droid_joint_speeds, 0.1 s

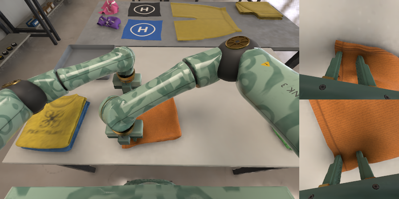R joints 94 -6 -111 104 104 -85 137, 309 77 21, 1 -1 -100, 0 -100 1, 30. L joints 72 21 -76 84 99 -110 -85, 518 90 15, 0 0 -100, 0 -100 0, 30. Torso joints 289. Base. Head 0 56. Camera 156 0 512, 56 0 -83, 0 -100 0

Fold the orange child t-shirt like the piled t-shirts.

[0.00, -0.04, -0.02, -0.04, 0.03, -0.02, 0.00, 0.74, -0.01, 0.01, 0.01, 0.00, -0.01, 0.02, -0.03, 0.73, 0.000, 0.000, 0.000, 0.00, 0.00, 0.00]
